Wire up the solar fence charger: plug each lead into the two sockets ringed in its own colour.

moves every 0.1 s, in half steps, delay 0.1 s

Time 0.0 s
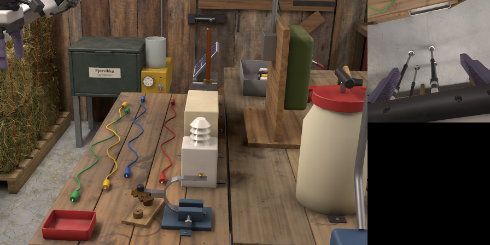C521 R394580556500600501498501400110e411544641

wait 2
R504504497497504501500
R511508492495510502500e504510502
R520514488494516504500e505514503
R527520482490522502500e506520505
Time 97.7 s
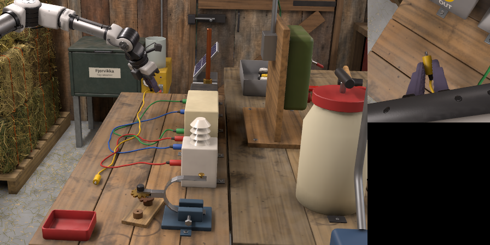C521 R479639702541587528556500417015e367570690

R581512561501564498500
R585514532501566498500
R576516510500564500500e570556468
R553512498500554500500
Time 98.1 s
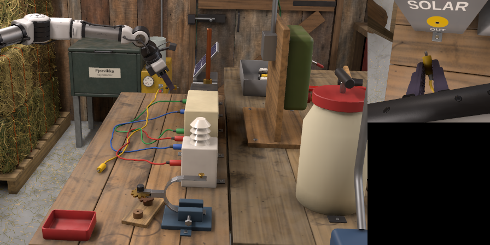C521 R497642710550587504508500400015e378584687

R534508495501544498500
R515504497501526498500
hold
hold
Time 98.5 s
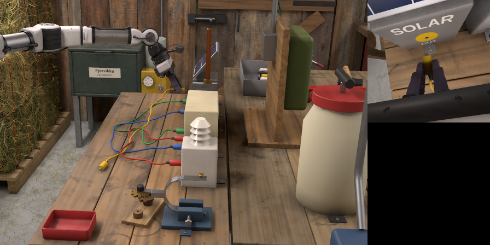C521 R499643710550586497493500400015e384588684

hold
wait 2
R504500497
R510500494
R511500492
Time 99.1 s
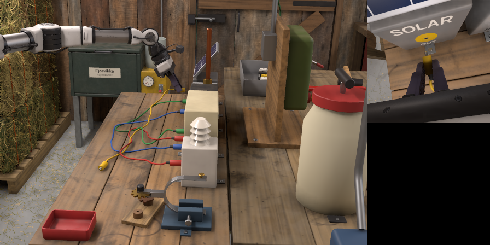C521 R500643709550586497493500400015e385588683

R511500492
R509500496
R511500497
R511500497
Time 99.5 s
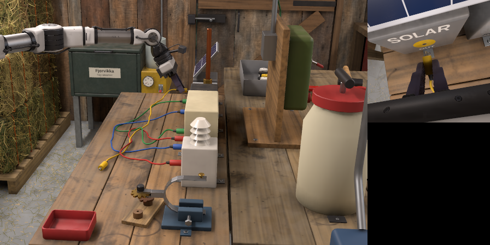C521 R502643708550586497493500400015e387588682

R511500497
R510500498
R511500501
R512500499
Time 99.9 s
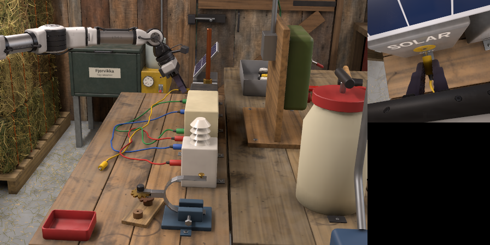C521 R505643708550586497493500400015e390588680

R512500499
R512500499
R513502497
R514502498500500500500
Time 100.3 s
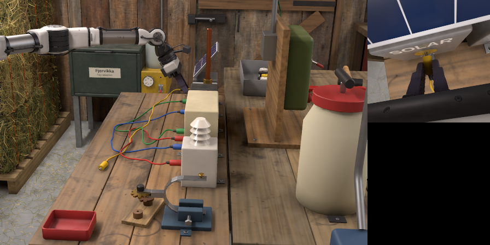C521 R506642708550587497493500400015e393589678

R519502498
R521502497
R523504498
R523504498
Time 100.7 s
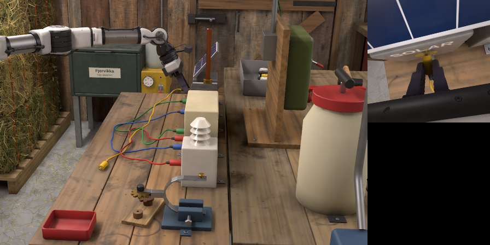C521 R507642708548588496493500400015e396589675

R521504497
hold
hold
R507502499
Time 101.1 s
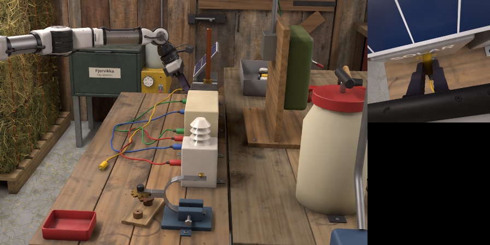C521 R508642708549587496493500400015e396589675

R500500500
R498500499
hold
hold
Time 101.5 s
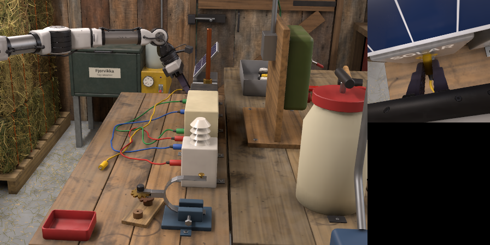C521 R508642708550587497493500400015e394589677

R498500499500500500516
hold
hold
hold
hold
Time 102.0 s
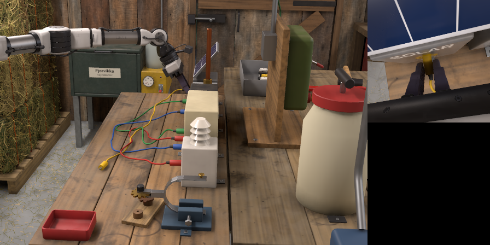C521 R507642707550587497493500400030e394589677

hold
R500498500500502500504
R488490501500506500500
R474480498500510500500e472484524
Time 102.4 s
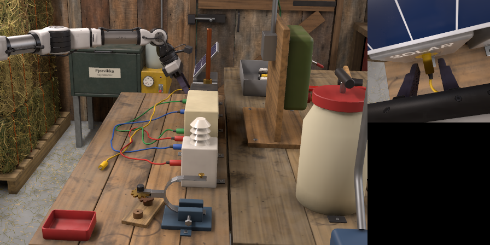C521 R507642707550587496491500400035e393589677

R449462490500520500500e442478542
R431452472500530500500
R430460440498536499500
R441476405498538499500
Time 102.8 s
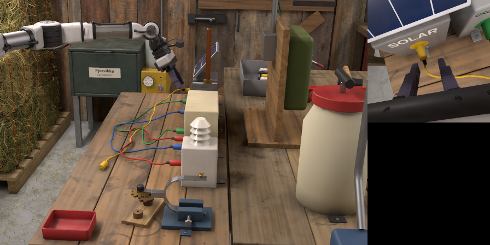C521 R496634704549587489477501403035e378585687

R452492383499540502500
R458500375499540502500
R461502374499540502500
R461502374498540499500
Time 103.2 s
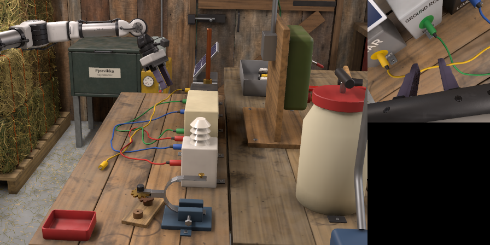C521 R486633680543587476451500413035e370587691

R461502374498538499500e487480507
R462504373499538502500e496474503
R461502374499540502500e505488498
R461504374498540499500e511506497
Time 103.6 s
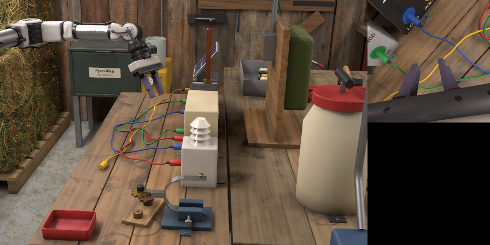C521 R476634651534587463426500432035e368585691

R460504376500538500500e514504494
R460504376500538500500e525506490
R461502374499540502500e537506485
R462502377499540502500e540508482
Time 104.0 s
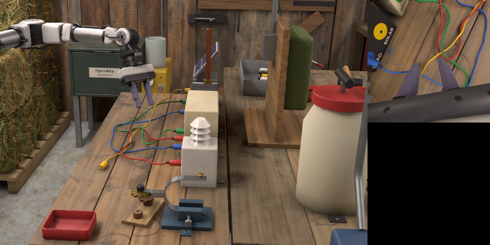C521 R469634628524587456412500452035e373586689

R462502377498538499500e544504480
R462502377498538499500e548506475
R460504376500538500500e556504470
R462502377500538500500e561504464
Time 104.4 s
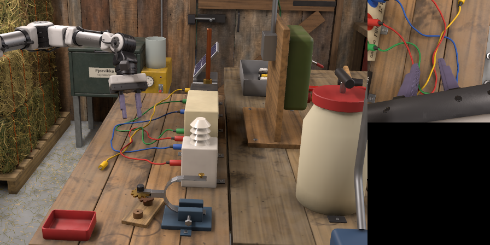C521 R460635603511586451402500478035e383587684

R459506378499538502500e564510458
R462506382499538502500e567506451
R466520400500538500500e560514452
R475528422500536500500e553518453
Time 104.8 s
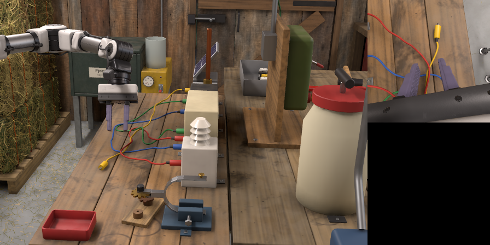C521 R452636578497587450400499506035e397589674

R484530452500532500500e535524466
R491526473500526500500e523518476
R497514489498514499500
hold
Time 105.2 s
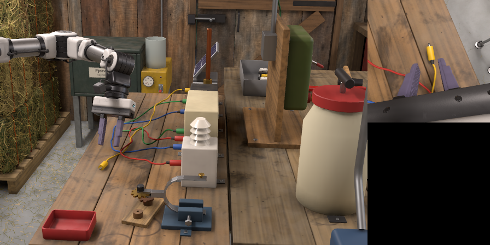C521 R449642569486587452404500527035e402592669

hold
hold
R498516495
R494534486
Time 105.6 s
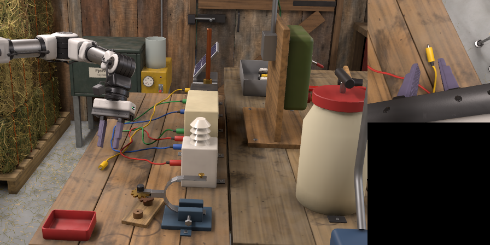C521 R449642569486586452404500527035e402593669

R491544482
R492540480
R495534484e507510490
R496526487
